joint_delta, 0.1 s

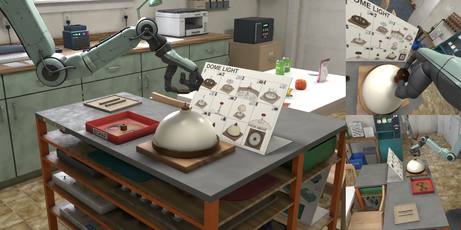R joints 17 16 103 1 -82 -1, 648 -148 223, 0 0 -100, 96 -27 0, 25, tips 22 26 129, 23 85 130, 8 55 75, -13 52 68. Torso joints 836. Base. Camera 148 -1456 606, 32 90 -31, 94 -33 -1

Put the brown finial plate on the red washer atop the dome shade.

R506496468501540493485t501511496i501490497m500499501r500499500 B500500500
